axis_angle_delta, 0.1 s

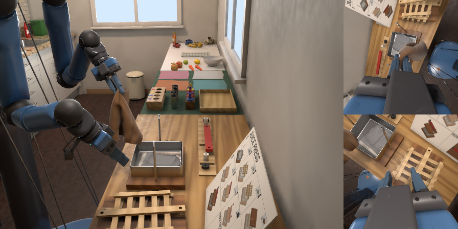R 403 -309 212, 47 33 -82, 65 -75 7, 53. L 367 -40 335, 48 -30 -83, -87 -7 -48, 12. Base. Camera 602 -1129 709, -3 92 -40, 100 2 -3

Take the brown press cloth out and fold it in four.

right position: -0.1 1.1 0.3; rotation: 0.09 -0.66 0.75 6.0
left position: 0.2 0.7 1.5; rotation: -0.67 -0.71 -0.18 2.8; gripper: 0.6
base: 0.0 0.0 0.0
